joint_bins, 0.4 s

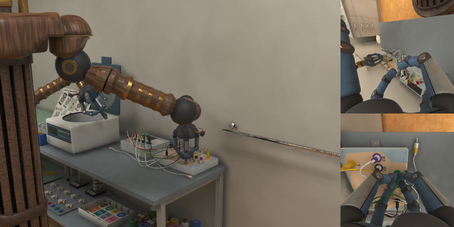R joints 45 65 -94 87 65 -85 -90, 718 -236 80, 0 0 -100, -70 71 0, 5, tips 0 -12 178, 13 0 178, 0 13 178, -12 0 178. L joints 83 47 -81 122 94 -92 -8, 521 228 277, -1 -71 -70, -70 50 -50, 12, tips 0 16 163, 146 0 157, 0 -16 163, -143 0 160. Torso joints 433. Base. Camera -650 -1413 755, 71 66 -24, 68 -73 -1

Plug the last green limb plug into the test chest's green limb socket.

128 128 128 127 128 128 128 0 128 128 128 128 128 128 128 128 128 128 128 128 128 128 128 128 128 128 128 16 128 128 128 128 128 128 128 128 128 128 128 128 128 128 128 128
